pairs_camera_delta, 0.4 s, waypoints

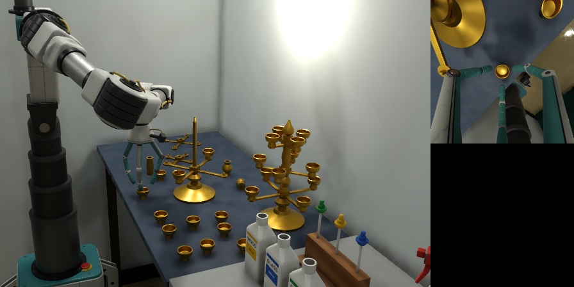R -235 127 1529, -2 94 35, -85 16 -49, 55, tips 0 -34 200, 29 17 199, -30 17 199. Base. Camera 719, 2 -94 -35

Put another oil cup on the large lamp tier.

position x=+0 y=+12 z=+5 rotation rx=+0.4 ry=+0.2 rz=-0.2 grip=-1 index index_x=+0 index_y=+0 index_z=+0 middle middle_x=+1 middle_y=-1 middle_z=+0 | base forward=+0 left=+1 turn_left=+0.0
